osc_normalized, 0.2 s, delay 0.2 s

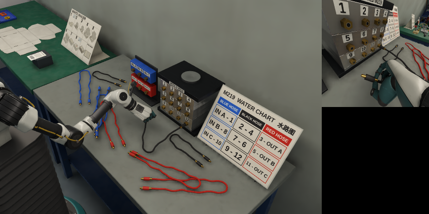R 606 -390 901, 44 5 -90, 11 -99 0, 0, tips 17 35 106, 20 56 107, 7 44 63, -10 43 56, -22 42 51. Base. Camera -405 -1148 2010, 64 43 -64, 56 -83 1

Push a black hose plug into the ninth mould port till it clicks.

[-0.005, -0.005, 0.001, 0.000, 0.000, 0.000, 1.00, 0.000, 0.000, 0.000, 0.000, 0.000, 0.000, 0.000, 0.000, 0.000, 0.000, 0.000, 0.000, 0.000, 0.000, 0.000, 0.019, 0.040, -0.014]
